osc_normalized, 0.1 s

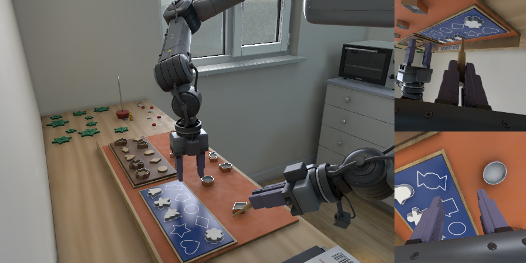R 421 -166 66, 0 0 -100, -98 20 0, 49. L 398 93 132, 48 -72 -50, 83 55 0, 11. Base. Camera 744 485 499, -44 -81 -39, -88 48 -3

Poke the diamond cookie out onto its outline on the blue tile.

[-0.071, 0.154, -0.003, -0.003, -0.007, -0.163, -0.04, 0.000, 0.000, 0.000, 0.000, 0.000, 0.000, 1.00, 0.000, 0.000, 0.000]
